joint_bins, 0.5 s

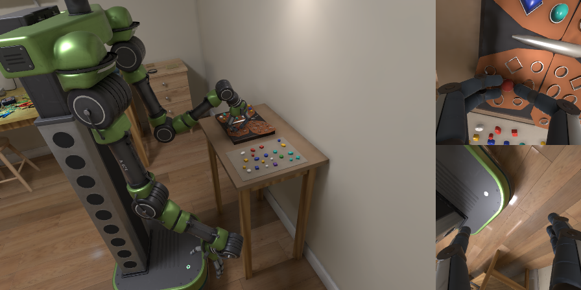R joints 17 0 57 15 -112 24, 256 -248 456, -29 8 -95, 73 -63 -28, 126, tips 0 -75 146, 12 74 147, -12 74 147. L joints -3 5 120 -12 -90 -163, 505 219 809, -6 -2 -100, 95 31 -6, 17, tips 0 17 129, 12 -17 131, -12 -17 131. Torso joints 500. Base. Camera 329 -868 1505, 5 81 -58, 99 -12 -9

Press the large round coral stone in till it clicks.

128 128 129 128 128 128 255 128 128 128 128 128 128 128 128 128 129 135 135 134 98 126 39 128 126 127 128 128 128 128 128 128 128 128 128 128
